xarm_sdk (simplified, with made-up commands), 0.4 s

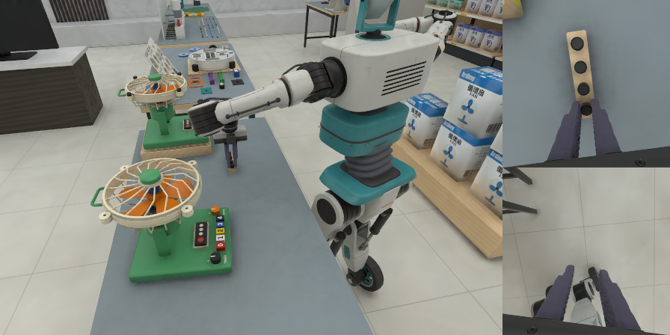R 352 -285 211, 0 0 -100, -55 -83 0, 38. L 356 364 36, 0 0 -100, -32 -95 0, 16. Base. Camera -579 794 756, 71 -39 -59, -50 -86 -2
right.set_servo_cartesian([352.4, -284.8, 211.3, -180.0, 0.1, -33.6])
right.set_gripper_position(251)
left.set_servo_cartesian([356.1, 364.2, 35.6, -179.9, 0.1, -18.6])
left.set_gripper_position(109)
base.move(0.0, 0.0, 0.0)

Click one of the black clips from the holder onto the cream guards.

left.set_servo_cartesian([347.1, 394.3, 98.7, -179.8, 0.0, -16.6])
left.set_gripper_position(0)
